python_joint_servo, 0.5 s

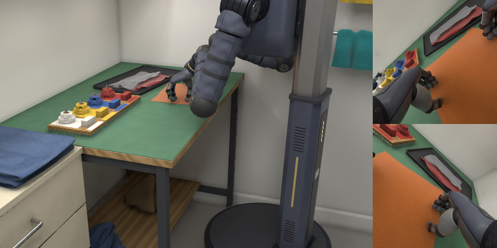R joints 5 23 -25 118 12 -76 21, 463 -151 19, 0 0 -100, 98 22 0, 37, tips 15 21 124, 21 73 125, 4 73 125, -12 74 122, -28 76 109. L joints 12 17 -55 120 -16 -99 65, 397 53 18, 1 0 -100, -98 -22 -1, 36, tips 15 -21 124, 21 -72 125, 4 -72 125, -13 -73 122, -28 -75 109. Torso joints 726. Base. Camera -512 1481 596, 49 -79 -38, -85 -53 0
right.servo_j([0.085, 0.404, -0.432, 2.055, 0.204, -1.325, 0.362])
right.gripper.move(0.037)
right.move_thumb(0.015, 0.021, 0.124)
right.move_index(0.021, 0.073, 0.125)
right.move_middle(0.004, 0.073, 0.125)
right.move_ring(-0.012, 0.074, 0.122)
right.move_little(-0.028, 0.076, 0.109)
left.servo_j([0.211, 0.289, -0.965, 2.089, -0.274, -1.723, 1.143])
left.gripper.move(0.036)
left.move_thumb(0.015, -0.021, 0.124)
left.move_index(0.021, -0.072, 0.125)
left.move_middle(0.004, -0.072, 0.125)
left.move_ring(-0.013, -0.073, 0.122)
left.move_little(-0.028, -0.075, 0.109)
torso.move(0.726)
base.move(0.000, 0.000, 0.000)

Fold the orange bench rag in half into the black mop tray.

right.servo_j([0.081, 0.404, -0.434, 2.043, 0.200, -1.308, 0.361])
right.gripper.move(0.034)
right.move_thumb(0.015, 0.023, 0.124)
right.move_index(0.021, 0.071, 0.125)
right.move_middle(0.004, 0.071, 0.125)
right.move_ring(-0.012, 0.072, 0.122)
right.move_little(-0.028, 0.073, 0.109)
left.servo_j([0.207, 0.291, -0.966, 2.076, -0.276, -1.706, 1.148])
left.move_thumb(0.015, -0.022, 0.124)
left.move_middle(0.005, -0.073, 0.125)
left.move_ring(-0.013, -0.071, 0.122)
left.move_little(-0.028, -0.072, 0.109)
